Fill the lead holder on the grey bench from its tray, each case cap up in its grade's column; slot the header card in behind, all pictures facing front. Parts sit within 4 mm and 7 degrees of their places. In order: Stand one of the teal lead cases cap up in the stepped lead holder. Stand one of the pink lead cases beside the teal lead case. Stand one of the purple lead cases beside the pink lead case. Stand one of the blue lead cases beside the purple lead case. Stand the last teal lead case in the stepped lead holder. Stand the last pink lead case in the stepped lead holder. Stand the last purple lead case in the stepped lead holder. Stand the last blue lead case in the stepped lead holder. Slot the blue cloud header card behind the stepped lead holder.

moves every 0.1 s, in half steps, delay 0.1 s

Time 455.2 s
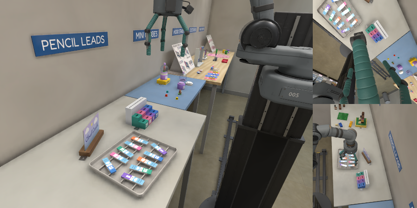C525 R510530430501600499409501542128e563439412

hold
B505500500
B517500500
B533500500
B546501500
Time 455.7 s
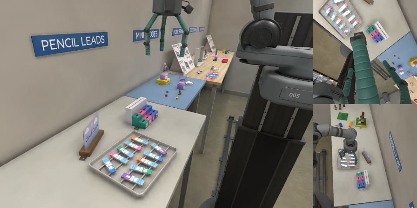C525 R509530427500600499409501542128e562439410

B553501500
B554500500
B549500500
B538500500
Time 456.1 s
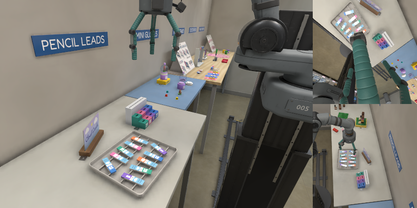C525 R499531404501600500409501542128e553439390

B522500500
hold
hold
hold
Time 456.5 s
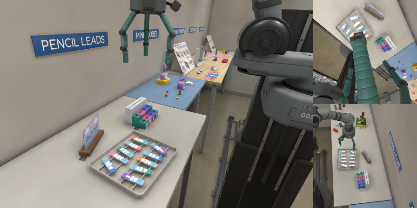C525 R495531396501600500409501542128e548439380

hold
hold
hold
hold
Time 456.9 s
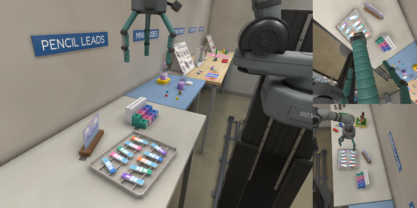C525 R495531397501600499409501542128e549439380

hold
hold
hold
R495510497501500498460
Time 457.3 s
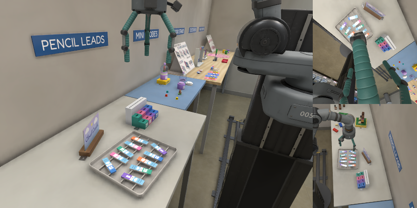C525 R495530397501600499409501542128e549439380

R491522496505500495460
R480544493511504485460
R472562486517506475460
R468576485516508473460
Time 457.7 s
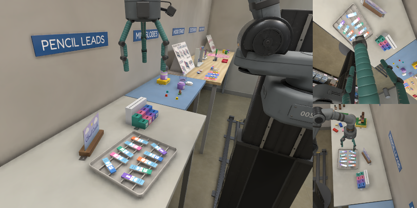C525 R493537396509599505410506544109e542441379

R468580487515510476460
R471584491511512479460
R469588491506512482460
R465592492499512488460
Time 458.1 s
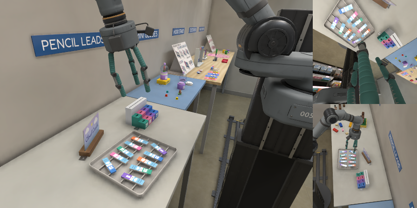C525 R486555394529595513417518552073e519455376

R463598493494512493461
R464602494489514497500
R464606494484514502500
R464610496477512508500
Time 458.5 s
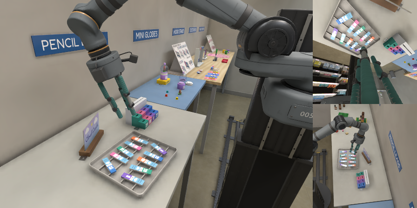C525 R478577392536593505424527559037e503476379

R465608498472510511500
R471594501472508513500
R479576499476504512500
R487552499486502510500
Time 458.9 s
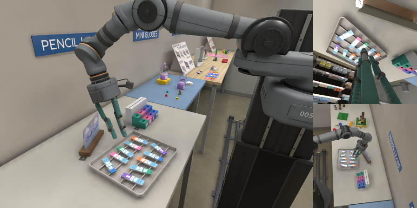C525 R472599391531594485426534558030e498496388

R493532498492502508500
R496516499
R500508502499500502500
hold
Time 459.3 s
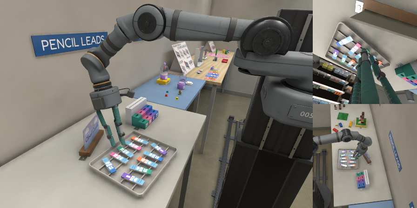C525 R471605390528594479425535557030e498503392

hold
hold
hold
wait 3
R503512497500502500500
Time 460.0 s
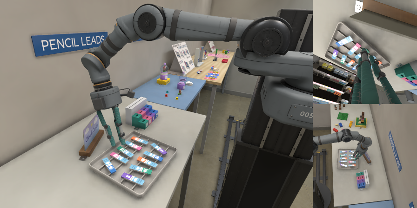C525 R471605390528594479425534557030e498503392

R505522497500504500500
R507524494
R505520495
R503514497
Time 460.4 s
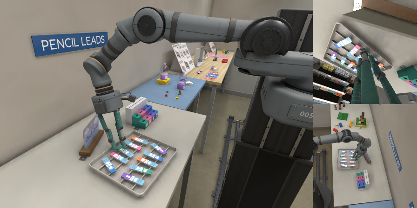C525 R473610389527594479426535558030e498505392

R502508500
R500504500
hold
hold
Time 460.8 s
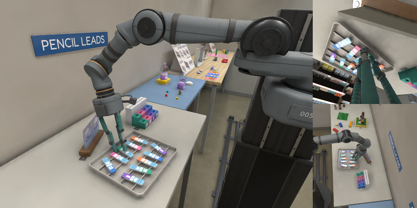C525 R473611389527594479426534558030e498506392

R498500500500500500489
hold
hold
hold
hold
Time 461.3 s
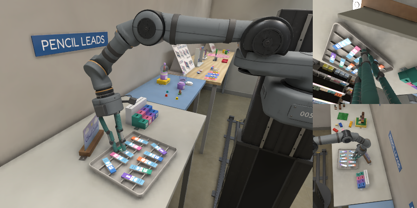C525 R473611389527594479426534558023e498506392

hold
R500490502
R502478508502500501506
R505466519506500507500
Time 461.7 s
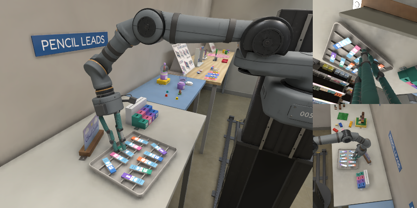C525 R473610390527594479426534558023e498505392

R508462531511500510500
R509462539514498513500
R513466544516498515500
R513470544517496519500
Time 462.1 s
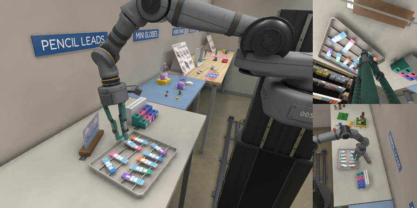C525 R474602397518597487423522560023e500491393

R513474546517494520500
R513476546518494522500
R514478548518492524500
R514478548519492526500
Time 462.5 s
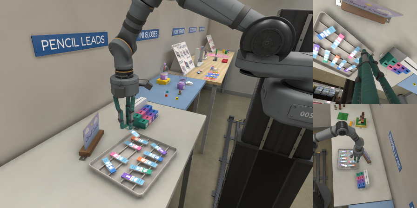C525 R477597407501600500419501558023e507476393

R513480544519492528500
R509482539519492526500
R509484535516492525500
R508486533516492525500
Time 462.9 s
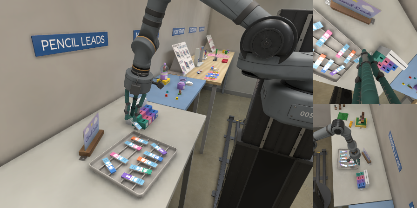C525 R480593416480597513418476552023e515467394

R510486535516494525500e548504486
R511486536517494527500
R511486538520492530500
R512486540520492532500
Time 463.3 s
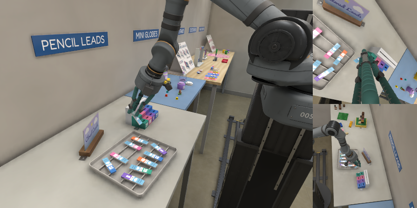C525 R482590422463590521421457545023e524468393

R513488538518494533500
R510488535519494535500
R510490533519494536500
R508490531520494538500
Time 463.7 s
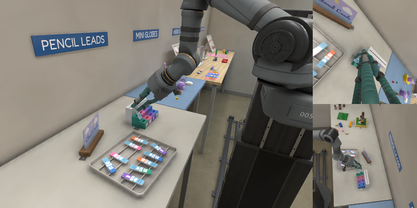C525 R484587431438572532435431531023e533474401

R507492529520494540500
R506496523518496541500
R505498519515496537500
R503502514511498528500
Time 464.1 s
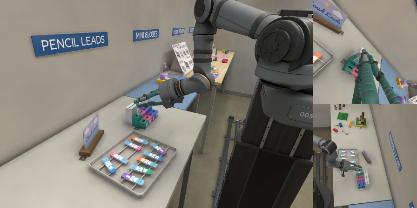C525 R486586437420546537458411519023e543490412

R502508508507500519500
R500508502504500509500
R500506500
R500504500500500500500
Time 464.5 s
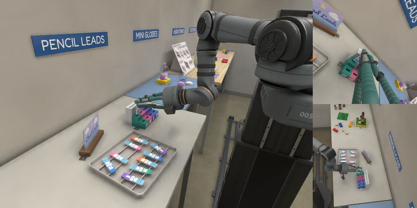C525 R486587439414534539469406514023e548503416

hold
hold
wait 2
R497502503498500500500
R496504507496500501500
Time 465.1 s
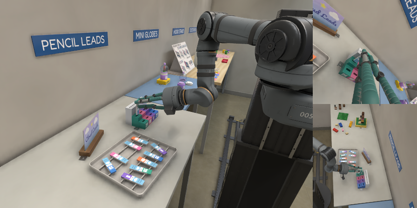C525 R486588439414534539469406514023e548504416

R495506505496500501500
R499506502
R500508500
R500510500
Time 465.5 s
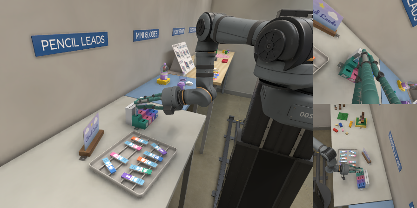C525 R485589440414535538469406516023e548504416

R500516498
R500520500
R500522500
R502522500
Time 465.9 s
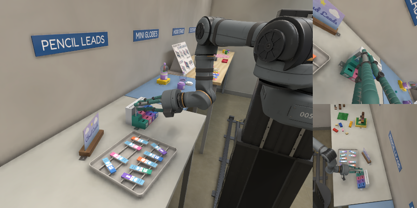C525 R485592440414534538470406516023e548508417

R500518500
R500512500
R500506500
hold
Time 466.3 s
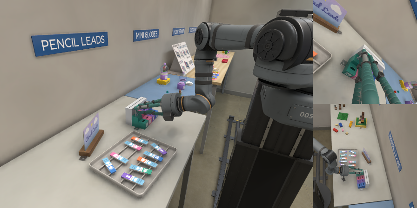C525 R485596439414534538470406516023e548512417

hold
hold
R500500500500500500510
R500500500500500500507
hold
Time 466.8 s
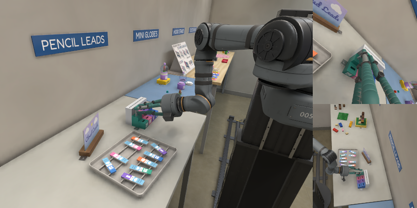C525 R485596439414535538469406516025e548512417

hold
hold
hold
hold
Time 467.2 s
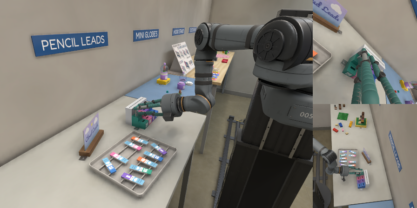C525 R485596439414535538469406516030e548512417

hold
hold
R507494494498502500500
R515488486495506503500
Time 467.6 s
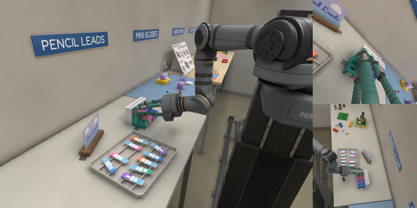C525 R486596439414535538469406516030e548512417

R521490468479518507500
R519496450460532512500
R511504446448540515500
R506512447445544518500
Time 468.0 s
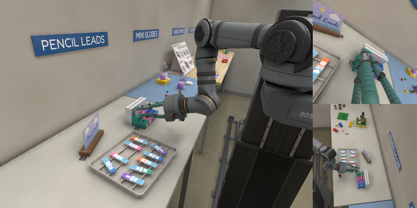C525 R490595431419539545480411541030e546509412

R501514452445546520500
R501514454446546522500
R502512456446548523500
R500512457446550523500
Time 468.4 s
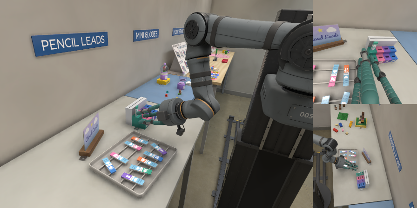C525 R491597421430548553512435575030e535506397

R500512459446550523500
R501510461446550525500
R501510461447550527500
R501508461447552527500
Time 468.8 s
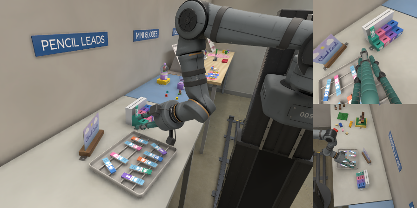C525 R491600412440558556551474582030e527500380

R501506463448552525500
R501508463448552523500
R502508465448554523500
R504506466448554523500
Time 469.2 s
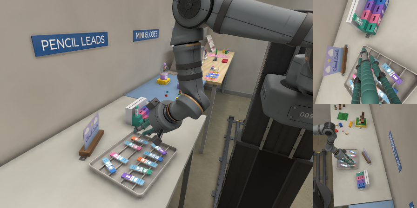C525 R491601404450569553581515557030e524493369

R504504466447554521500
R504504466447554519500
R505506468447556519500
R505506468448554517500
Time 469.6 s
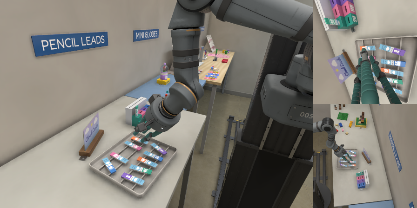C525 R492602396459581542590542508030e524484365

R504506472452548514500
R503508477457542510500e500484527
R503510485467532508500e498496525
R498510490479520507500e498502519
